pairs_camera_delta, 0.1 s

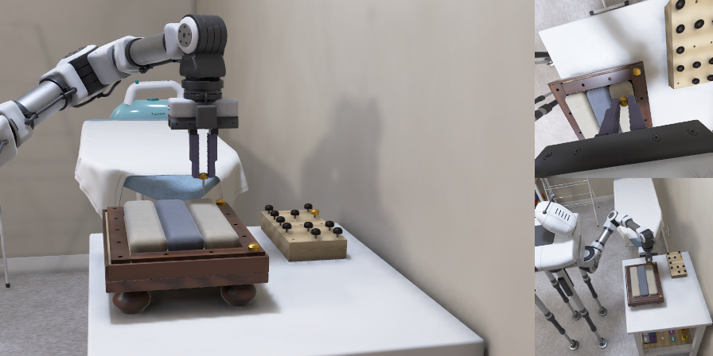R -108 -13 1181, -1 98 21, 97 -4 24, 15. Base. Camera 384, 2 -98 -20

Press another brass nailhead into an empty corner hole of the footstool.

position x=-56 y=-4 z=-1 rotation rx=-0.2 ry=-0.1 rz=+0.5 grip=-15
